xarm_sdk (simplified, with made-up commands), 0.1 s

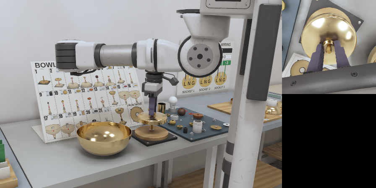R 427 -310 97, 0 0 -100, 0 100 0, 23. Base. Camera 179 738 425, 27 -93 -23, -96 -28 4
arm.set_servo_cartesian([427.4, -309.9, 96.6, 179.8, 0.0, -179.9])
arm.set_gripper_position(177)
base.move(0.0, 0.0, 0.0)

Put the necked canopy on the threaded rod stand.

arm.set_servo_cartesian([426.2, -310.7, 66.6, 179.9, -0.1, -179.9])
arm.set_gripper_position(262)
